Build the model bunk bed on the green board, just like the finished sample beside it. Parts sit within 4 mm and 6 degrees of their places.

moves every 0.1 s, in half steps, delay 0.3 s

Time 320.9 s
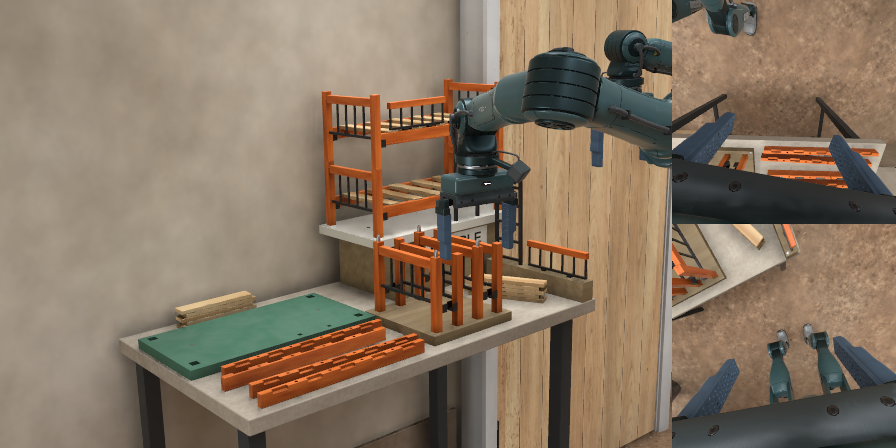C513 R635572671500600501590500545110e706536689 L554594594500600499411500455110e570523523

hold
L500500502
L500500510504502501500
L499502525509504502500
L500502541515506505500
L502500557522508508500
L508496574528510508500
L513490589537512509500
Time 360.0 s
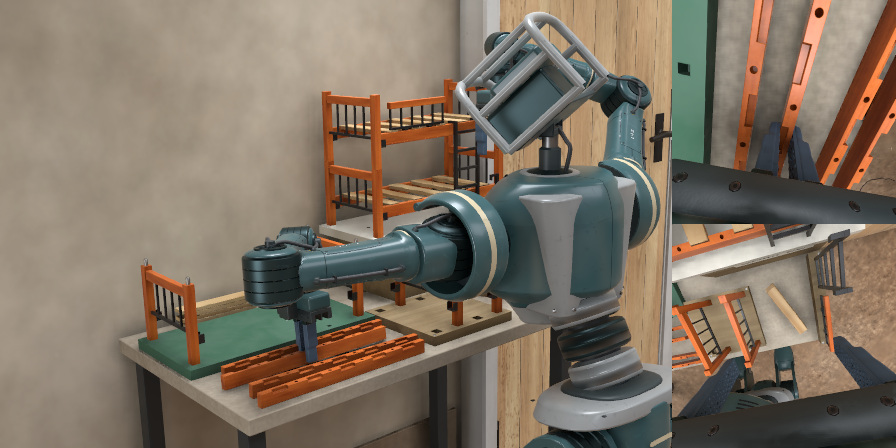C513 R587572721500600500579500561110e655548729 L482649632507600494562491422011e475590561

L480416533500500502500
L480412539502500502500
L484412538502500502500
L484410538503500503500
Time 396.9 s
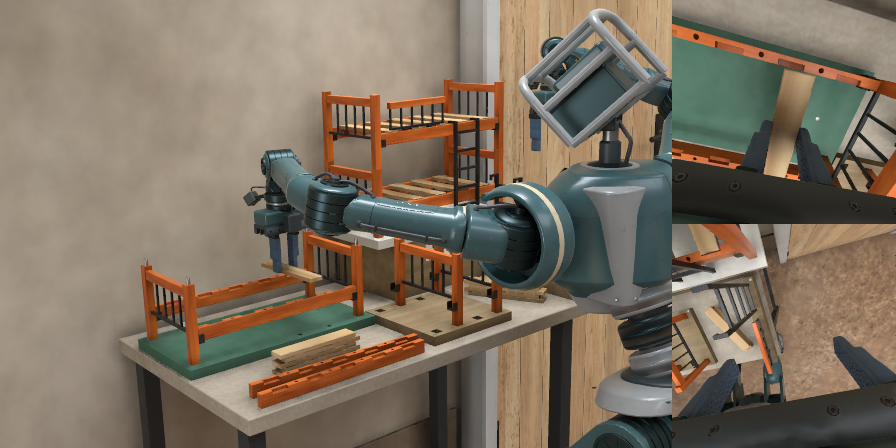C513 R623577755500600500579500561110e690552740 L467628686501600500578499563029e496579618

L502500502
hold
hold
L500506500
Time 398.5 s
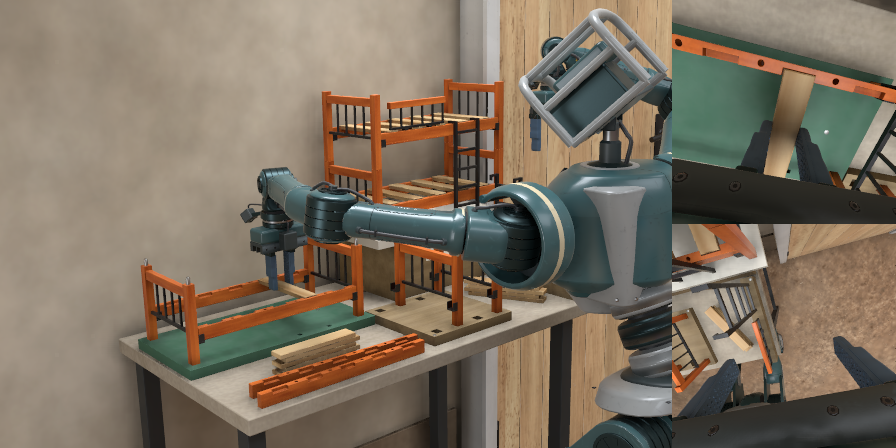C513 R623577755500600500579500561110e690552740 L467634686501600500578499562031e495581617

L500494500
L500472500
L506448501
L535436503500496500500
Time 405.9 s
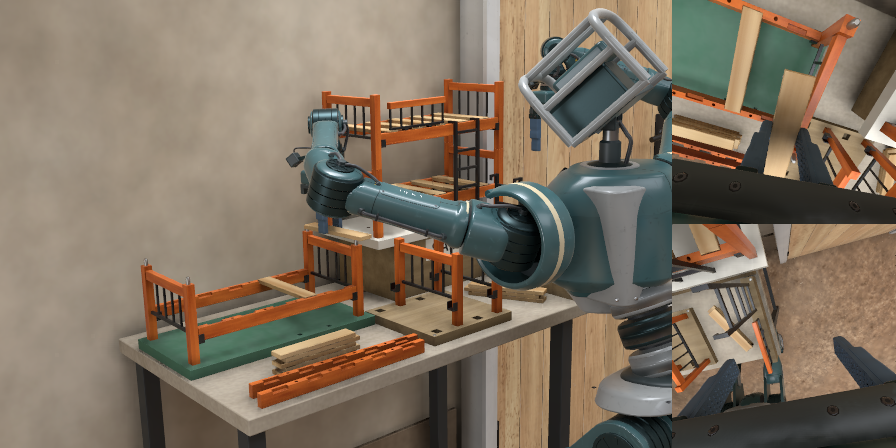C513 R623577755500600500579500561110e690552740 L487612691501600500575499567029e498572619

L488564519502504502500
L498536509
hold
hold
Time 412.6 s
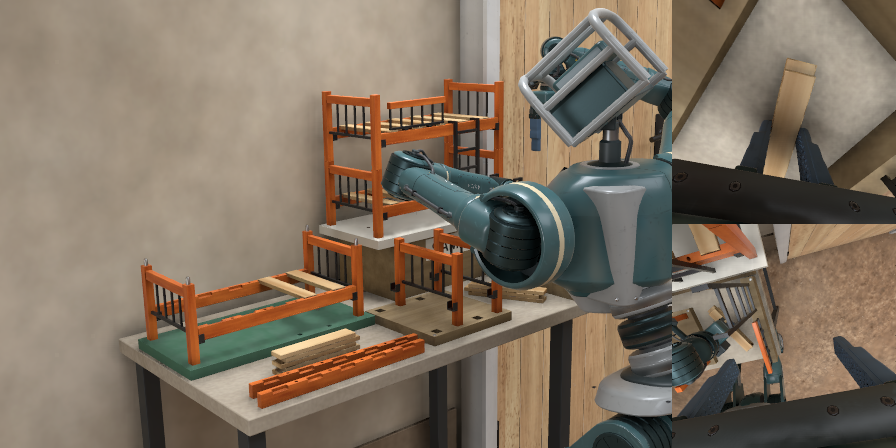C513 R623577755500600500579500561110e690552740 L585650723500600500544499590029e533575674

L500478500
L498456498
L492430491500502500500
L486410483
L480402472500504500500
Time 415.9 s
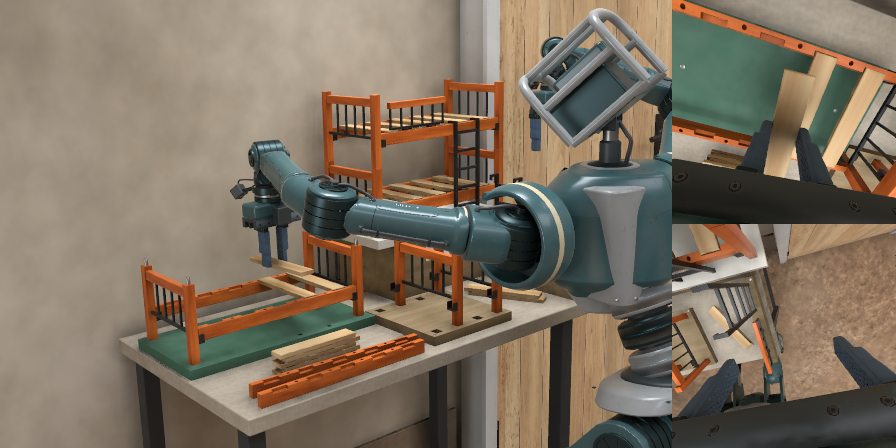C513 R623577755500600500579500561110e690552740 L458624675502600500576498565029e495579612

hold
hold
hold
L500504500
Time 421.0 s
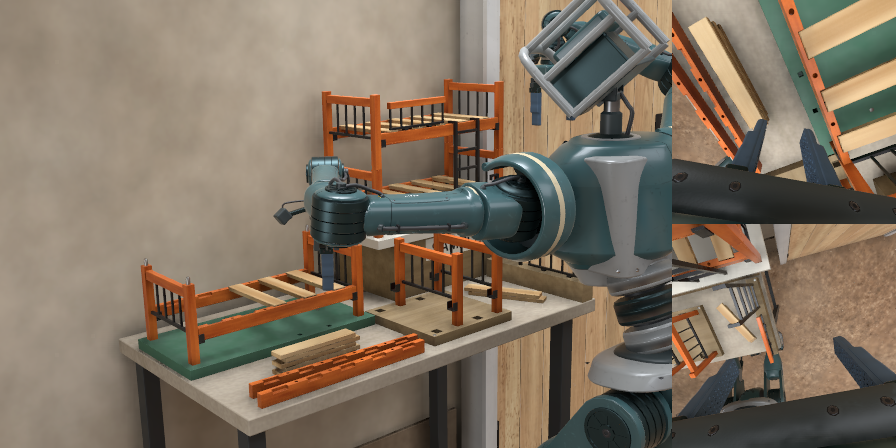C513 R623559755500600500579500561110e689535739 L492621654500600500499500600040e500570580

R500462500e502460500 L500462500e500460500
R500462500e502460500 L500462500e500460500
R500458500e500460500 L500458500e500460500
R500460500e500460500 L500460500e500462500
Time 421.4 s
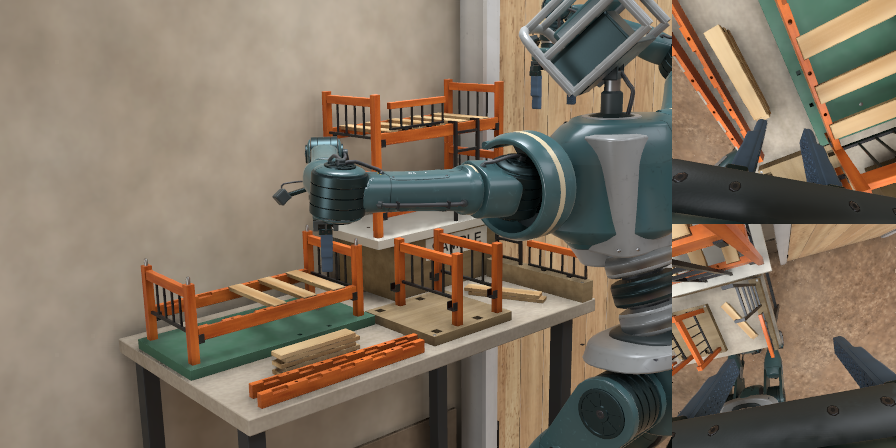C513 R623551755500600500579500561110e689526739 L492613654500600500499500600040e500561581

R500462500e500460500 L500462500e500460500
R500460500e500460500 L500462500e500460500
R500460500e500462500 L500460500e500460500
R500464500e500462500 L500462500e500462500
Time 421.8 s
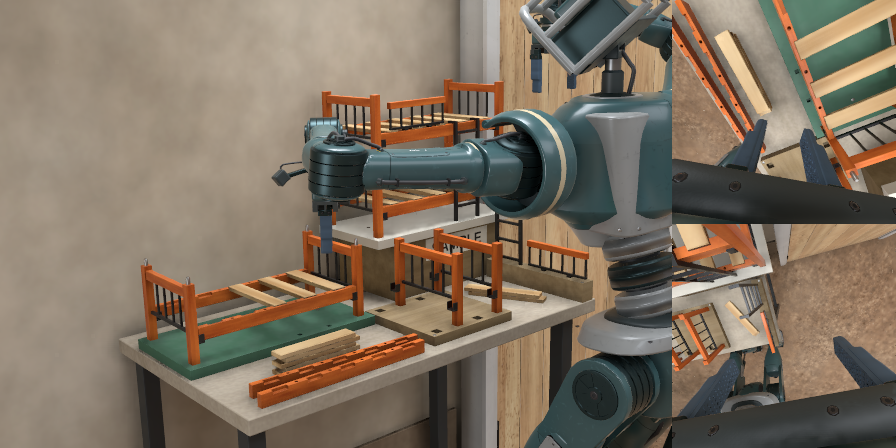C513 R623542755500600500579500561110e689517739 L492604654500600500499500600040e500552581

R500472500e504466501 L500470500e500464500
R500482500e504474501 L500484500e500472500
hold
hold
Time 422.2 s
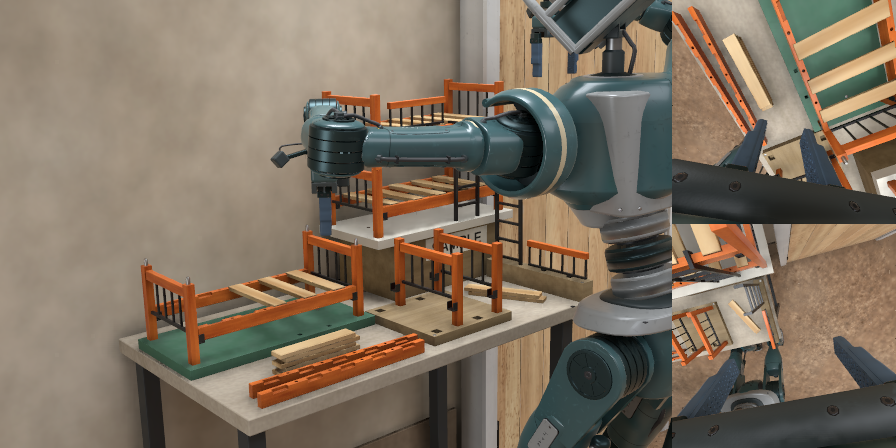C513 R623533755500600500579500561110e689509739 L492595654500600500499500600040e500544581

hold
hold
hold
B500501500
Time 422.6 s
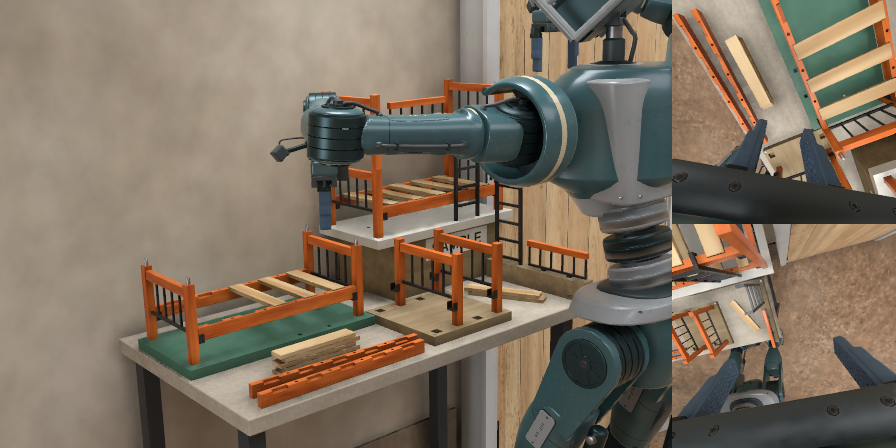C513 R623533755500600500579500561110e690508739 L492595654500600500499500600040e500542580

B502505500
B504512500
B506519500
B508525500
B510530500
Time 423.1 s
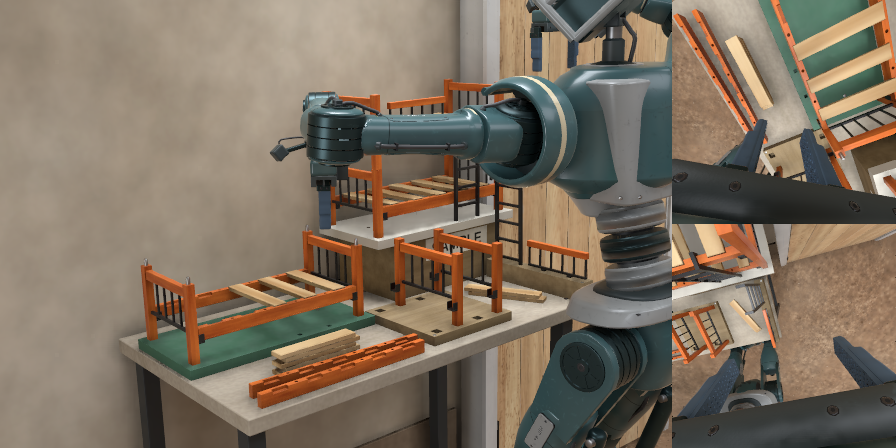C513 R622533755500600500579500561110e687508738 L491595654500600500499500600040e497542580

B511532500
B510532499
B510530499
B509528500
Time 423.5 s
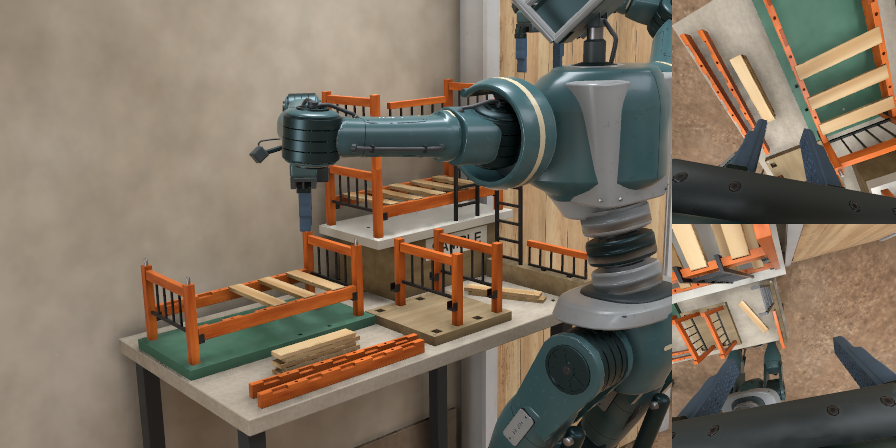C513 R608533750500600500579500561110e675508734 L477595649500600500499500600040e485542575

B508523500
B505517500
B503510500
hold
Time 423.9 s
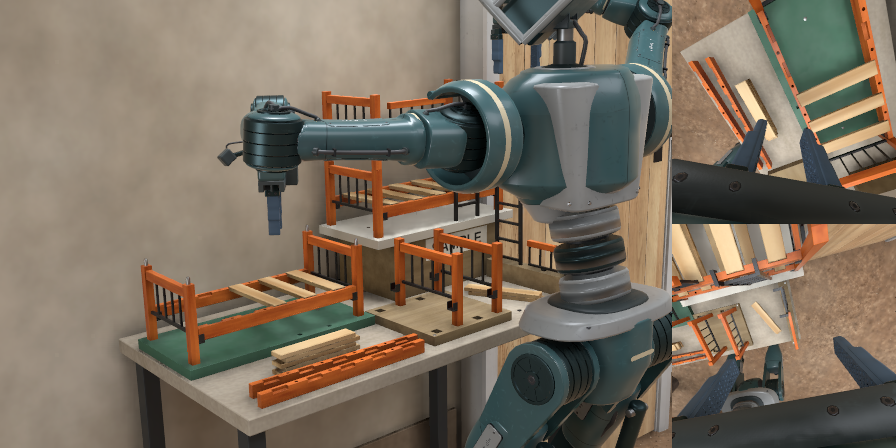C513 R597533746500600500580500561110e663508730 L466595645500600500499500600040e473542571

hold
L513494493500490500500 B500500500
L527494484500480500504
L542520475500474500500
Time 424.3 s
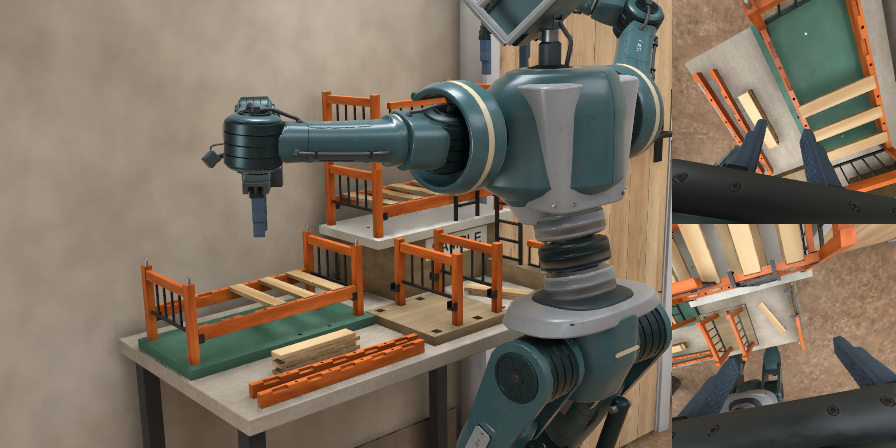C513 R593532744500600500580500561110e660508729 L462595644500600500499500600040e470542570

L553550468500470500500
L551572469502468500500
L539584471502466500500
L530590469500466498500
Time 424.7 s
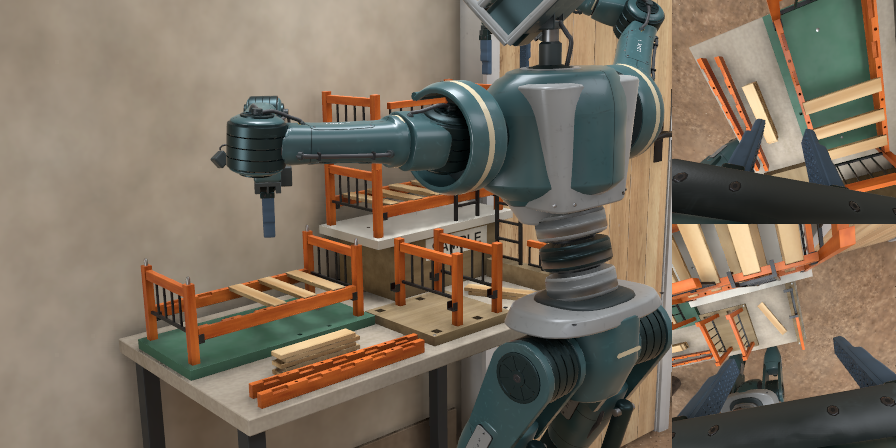C513 R593532744500600500580500561110e660508729 L469598640500600500484500599044e472544565

L524592470500468498500
L523592475502468500500
L522590477502468500500
L515574485500472500500
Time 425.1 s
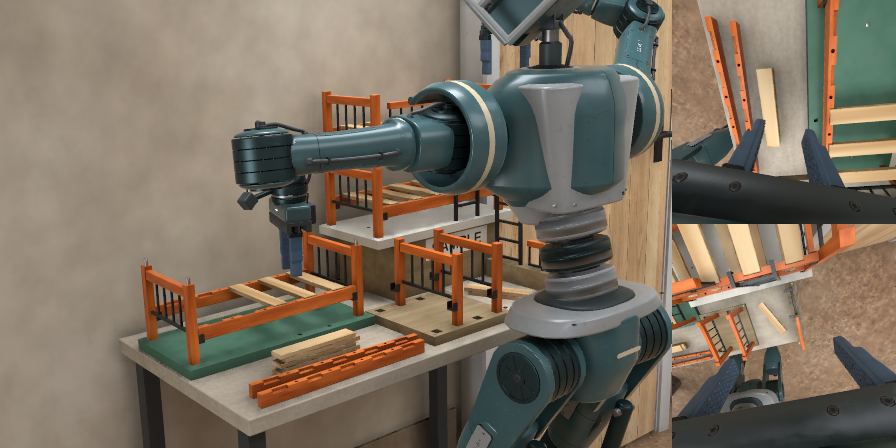C513 R593532744500600500580500561110e660508729 L478619633500600500456500590044e474548560

L507554492500480500500
L503530497500490500500
hold
L500500500
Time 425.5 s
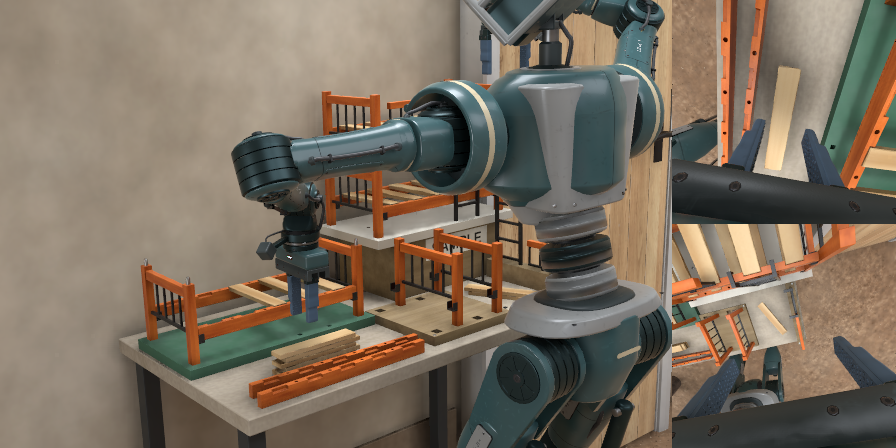C513 R593532744500600500580500561110e660508729 L481636629500600500439500579044e474551561

hold
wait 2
L498516500
L498534498
L498542498e489502517
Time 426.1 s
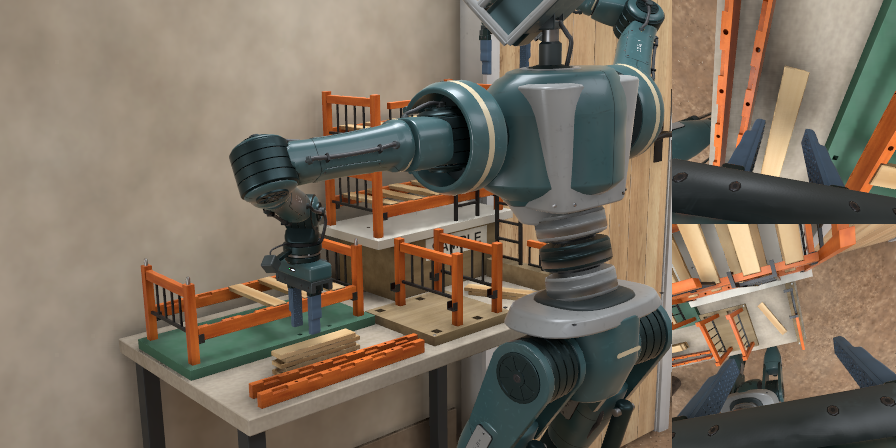C513 R593532744500600500580500561110e660508729 L482637629500600500438500578044e474551562

L500536500502500500500e492500518
L500520502
hold
hold
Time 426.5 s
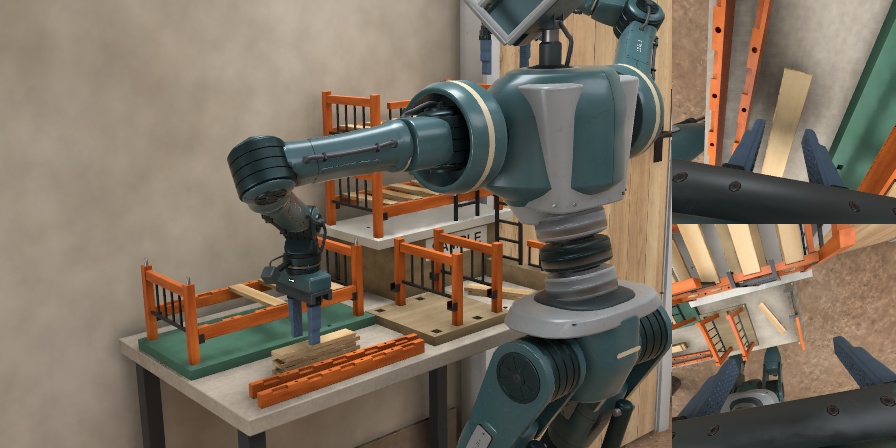C513 R593532744500600500580500561110e660508729 L481644629500600500438500578044e472552565

L500500500500500500474
hold
hold
hold
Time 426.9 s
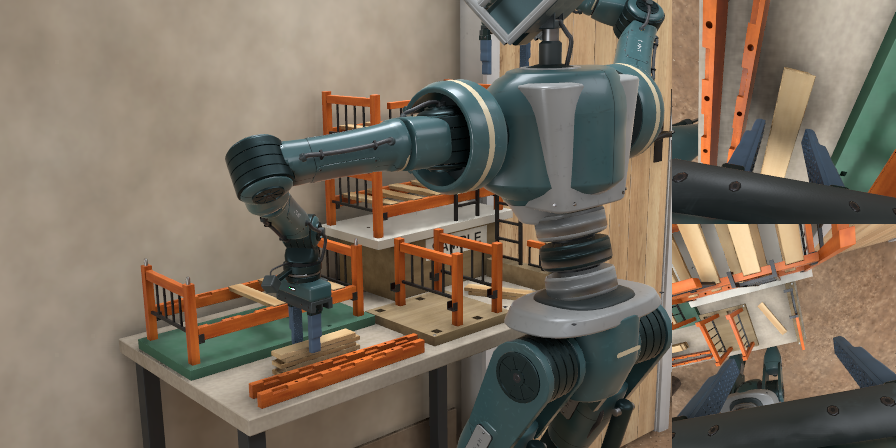C513 R593532744500600500580500561110e660508729 L481646629500600501438500578041e472552566

hold
hold
L500496500
L498480500500502500500
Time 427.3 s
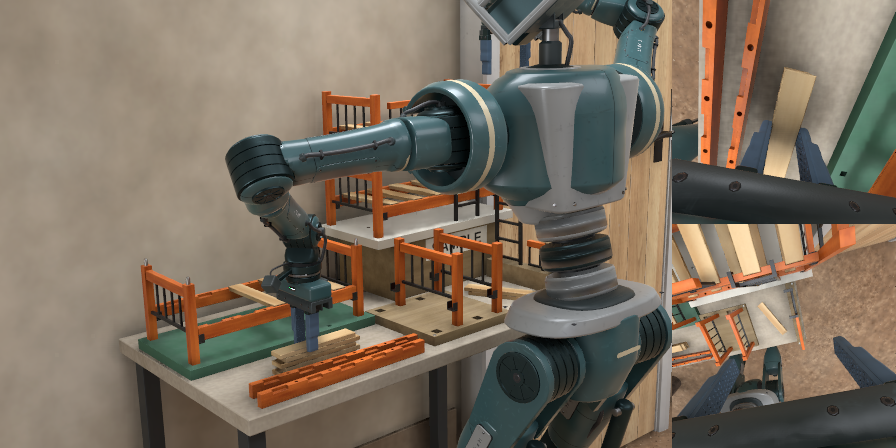C513 R593532744500600500580500561110e660508729 L481646629500600500438500578029e472552566

L496466501500508500500
L491462506500520500500
L482462512500530500500
L470458521498536500500
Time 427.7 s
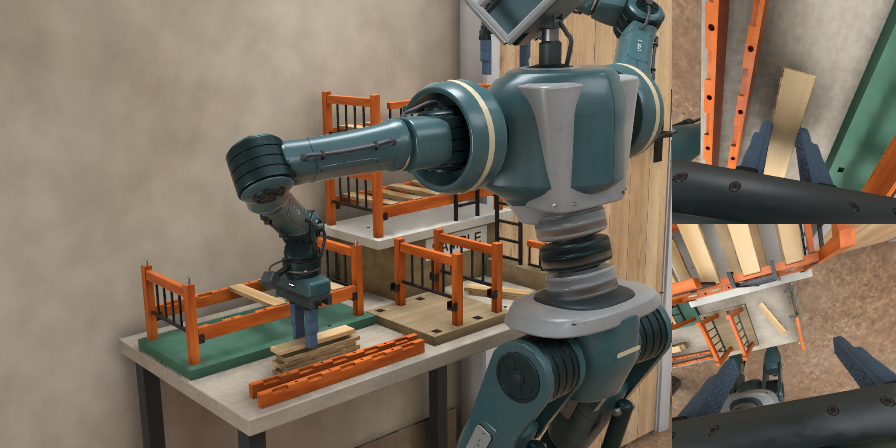C513 R593532744500600500580500561110e660508729 L481641629500600501442500581029e473551564

L457454530498538500500
L449454537500538500500
L442456543500538500500
L437464550500538500500
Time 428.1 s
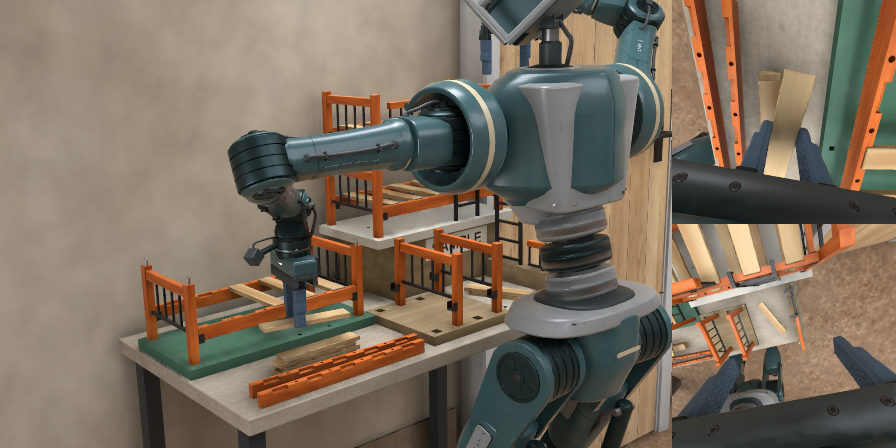C513 R593532744500600500580500561110e660508729 L473631634500600500466500594029e472549564

L436472555500538500500
Re500502500 L440482554500538502500e481486555
L445488549500538502500
L453492541500538500500
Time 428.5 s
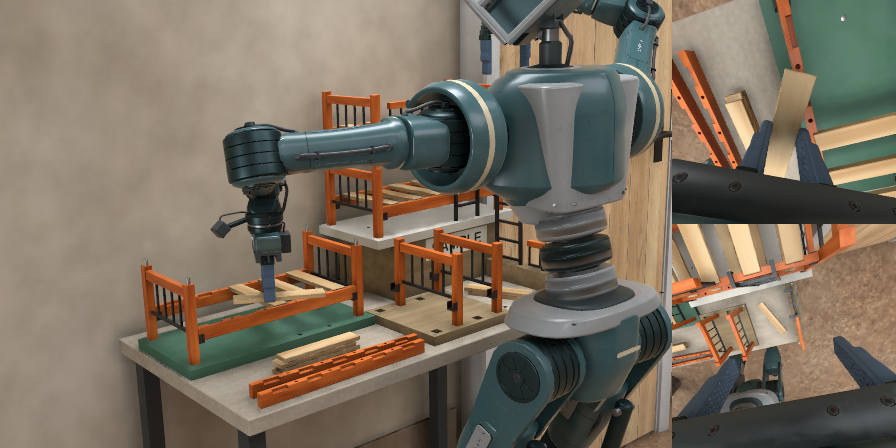C513 R593532744500600500580500561110e660507729 L459624645501600500494500600029e469548573

L462496535500538500500
L469500527500538502500
L474504524500538502500
L474506524500538500500
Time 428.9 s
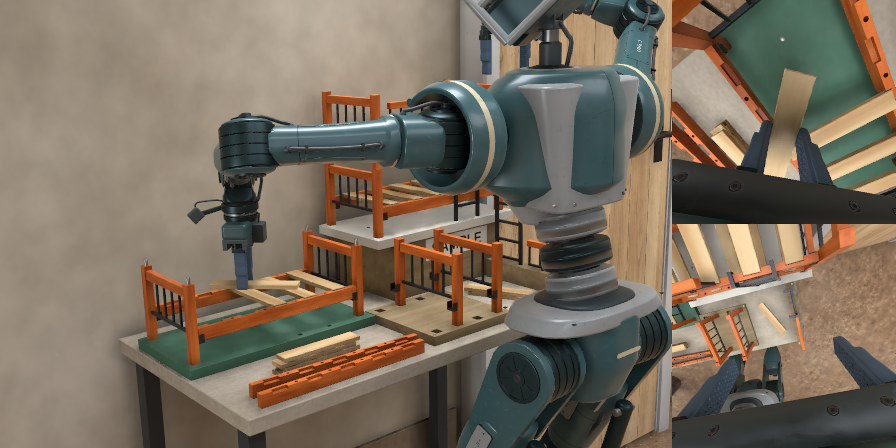C513 R593532744500600500580500561110e660508729 L449622654501600500523500597029e466546584

L474508524500538500500
L474512524502538500500
L474516522502538500500
L476520521500538500500
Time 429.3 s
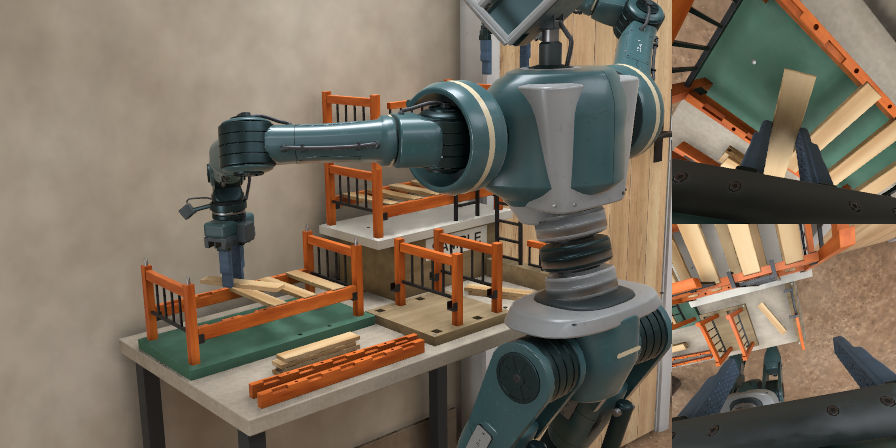C513 R593532745500600500580500561110e660508729 L444624659501600500551500586029e465547590

L480522521500536500500
L487522515500532502500
L491520508500524502500
L497512503500512500500
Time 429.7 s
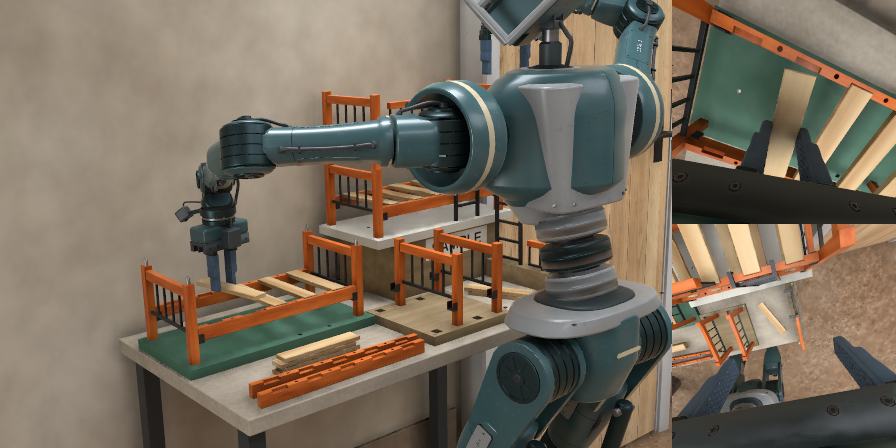C513 R593532745500600500580500561110e660508729 L439628664501600500572499569029e464549597

hold
hold
hold
L500504498
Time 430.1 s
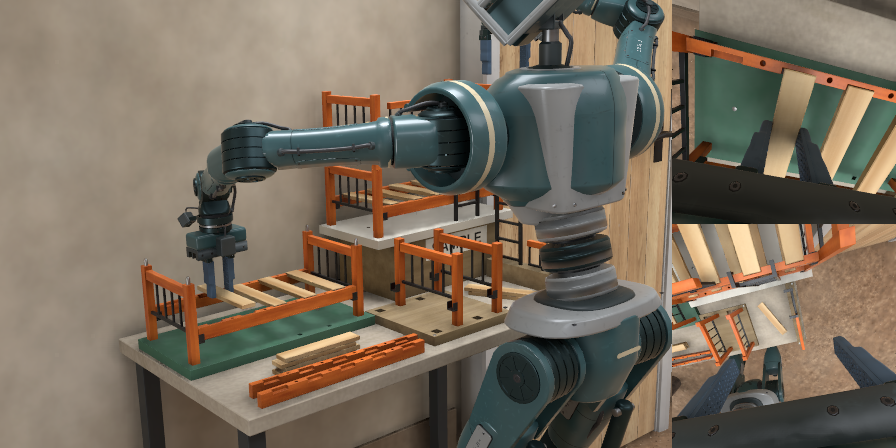C513 R593532744500600500580500561110e660508729 L438630664501600500578499563029e465550599

L497510497
L497514497
L500514500
L500512502
L500512500
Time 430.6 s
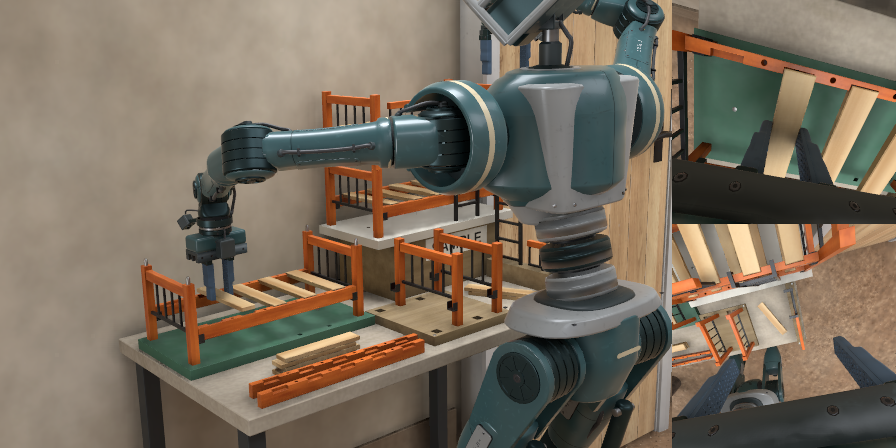C513 R593532744500600500580500561110e660508729 L438633664501600500578499563029e465551599

hold
hold
L500502500500500500511
hold
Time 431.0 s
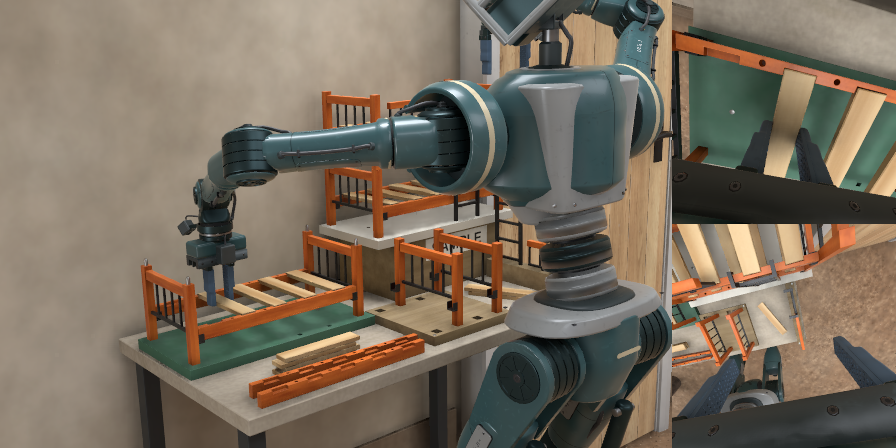C513 R593532744500600500580500561110e660508729 L438634664501600500578499563029e465552600

hold
hold
L500496500
L500474500e499480496
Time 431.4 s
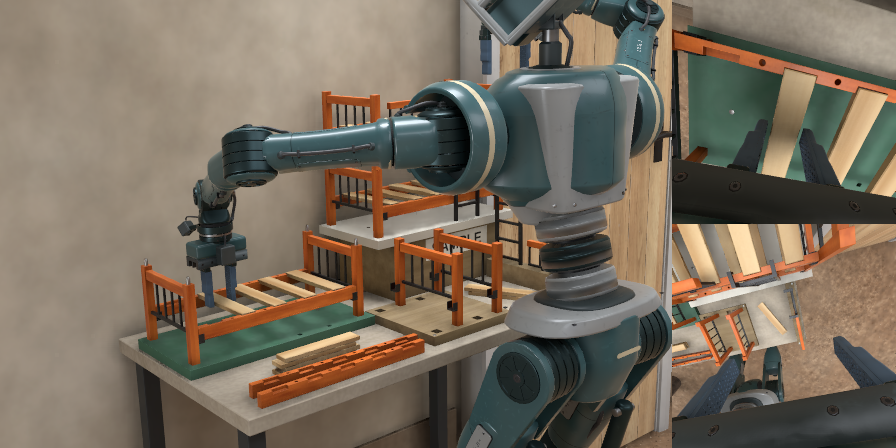C513 R593532744500600500580500561110e660508729 L438635664501600500578499563040e465552600

L502452500500498500500e499474488
L507456494500484500500e498478482
L512472491500472500504e500488482
L514482491498466500500
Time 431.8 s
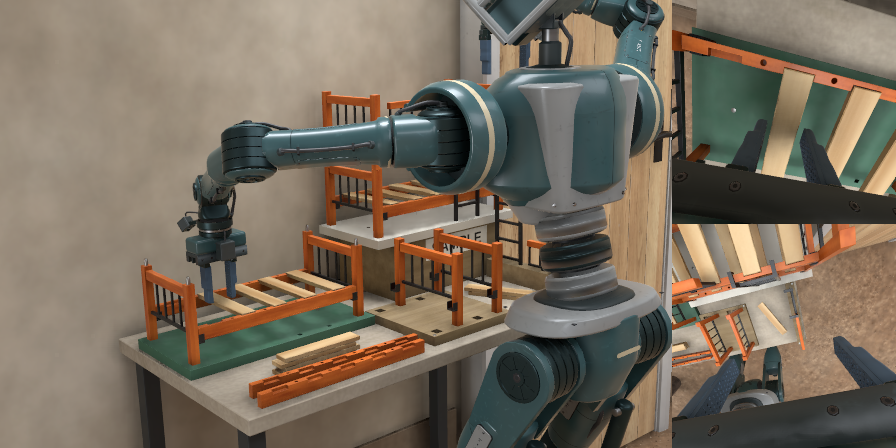C513 R593532744500600500580500561110e660507729 L438628664501600501576499565040e464549599

L516486488498464500500
L518488488500464500500
L518490488500466500500
L521492485500466500500
